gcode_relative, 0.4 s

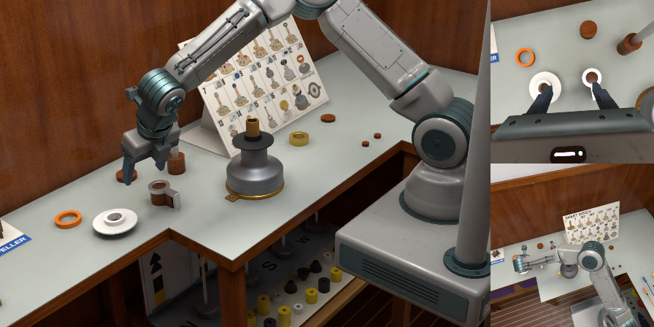R 542 372 106, 41 -3 -91, -9 -100 -1, 74. Base. Camera -462 1132 806, 60 -64 -49, -74 -67 -4

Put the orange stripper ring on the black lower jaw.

G91 G1 X63.4 Y70.2 Z-18.3 A-0.1 B0.0 C9.5 S73.8
